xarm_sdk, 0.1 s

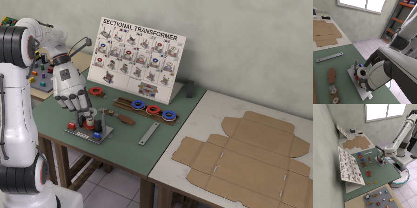R 447 5 95, 17 -29 -94, -87 -50 0, 30, tips 22 34 176, 21 107 178, 9 63 94, -14 59 84, -30 58 76. Base. Camera -479 -549 899, 77 24 -58, 33 -94 5
arm.set_servo_cartesian([447.3, 4.8, 95.4, 180.0, -19.8, -60.0])
arm.set_gripper_position(187)
arm.move_thumb(21.6, 33.7, 176.3)
arm.move_index(21.3, 107.3, 177.9)
arm.move_middle(9.3, 62.7, 94.1)
arm.move_ring(-14.3, 59.4, 83.9)
arm.move_little(-30.4, 57.6, 76.2)
base.move(0.0, 0.0, 0.0)

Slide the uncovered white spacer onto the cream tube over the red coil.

arm.set_servo_cartesian([447.0, 4.4, 93.0, 179.5, -20.4, -59.9])
arm.set_gripper_position(94)
arm.move_thumb(22.3, 38.6, 175.4)
arm.move_index(21.6, 102.8, 177.5)
arm.move_middle(9.3, 62.2, 94.9)
arm.move_ring(-14.3, 58.9, 84.3)
arm.move_little(-29.8, 57.2, 76.9)
base.move(0.0, -0.1, 0.0)
